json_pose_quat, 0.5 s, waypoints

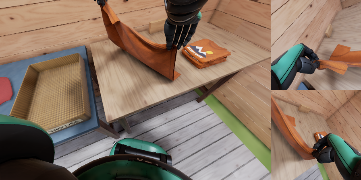R 471 -37 1040, 12 -8 -99, 96 -23 13, 0, tips 17 46 122, 22 59 126, 4 56 124, -12 53 122, -27 55 109. L 652 261 1109, 13 -8 -99, -98 14 -14, 0, tips 16 -45 122, 20 -59 125, 4 -56 125, -12 -53 121, -28 -55 109. Base. Head 11 46. Camera 159 16 1222, 53 14 -84, 20 -98 -4
{"right": {"position": [0.471, -0.037, 1.040], "rotation": [0.069, 0.785, 0.615, 0.021], "gripper": 0.000, "thumb": [0.017, 0.046, 0.122], "index": [0.022, 0.059, 0.126], "middle": [0.004, 0.056, 0.124], "ring": [-0.012, 0.053, 0.122], "little": [-0.027, 0.055, 0.109]}, "left": {"position": [0.652, 0.261, 1.109], "rotation": [0.023, -0.653, 0.753, -0.073], "gripper": 0.000, "thumb": [0.016, -0.045, 0.122], "index": [0.020, -0.059, 0.125], "middle": [0.004, -0.056, 0.125], "ring": [-0.012, -0.053, 0.121], "little": [-0.028, -0.055, 0.109]}, "base": [0.000, 0.000, 0.000], "head": [0.200, 0.801]}

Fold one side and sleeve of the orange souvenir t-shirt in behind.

{"right": {"position": [0.462, -0.083, 1.111], "rotation": [0.118, 0.717, 0.685, 0.051], "thumb": [0.019, 0.069, 0.110], "index": [0.020, 0.042, 0.118], "middle": [0.004, 0.050, 0.121], "ring": [-0.012, 0.055, 0.122]}, "left": {"position": [0.592, 0.240, 1.184], "rotation": [0.050, -0.720, 0.681, -0.121], "thumb": [0.019, -0.068, 0.110], "index": [0.020, -0.042, 0.119], "middle": [0.004, -0.049, 0.121], "ring": [-0.012, -0.054, 0.121]}, "base": [0.000, 0.001, 0.000]}
